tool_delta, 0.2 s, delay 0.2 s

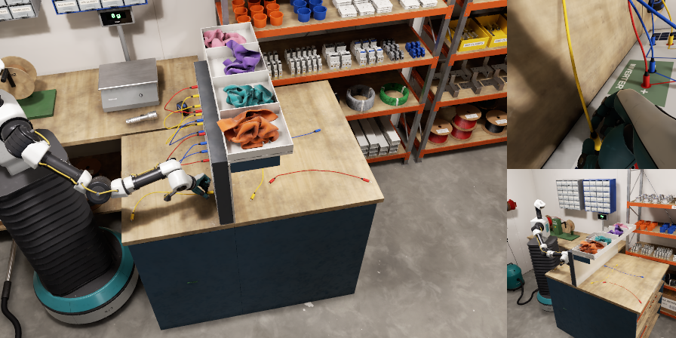R -242 1634 1365, 67 74 -7, -18 25 95, 7, tips 18 29 107, 19 58 108, 6 43 74, -10 41 67, -21 39 60. Base. Camera 1691, -2 73 68, 100 3 0

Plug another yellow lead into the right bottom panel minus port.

R496495499500500500497t500502500i500497499m500500501l500500500 B500500500
